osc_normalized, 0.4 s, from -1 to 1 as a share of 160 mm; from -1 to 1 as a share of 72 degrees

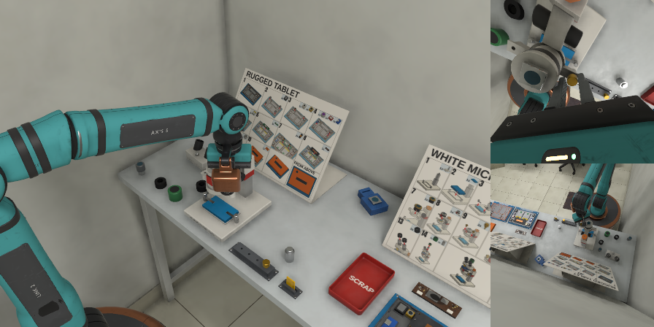R 552 -21 159, 0 1 -100, 73 -68 0, 22. Base. Camera 28 -745 934, 49 61 -62, 77 -64 -3

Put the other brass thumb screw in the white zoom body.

[0.002, -0.007, 0.074, -0.001, 0.001, 0.058, 0.59, 0.000, 0.000, 0.000]
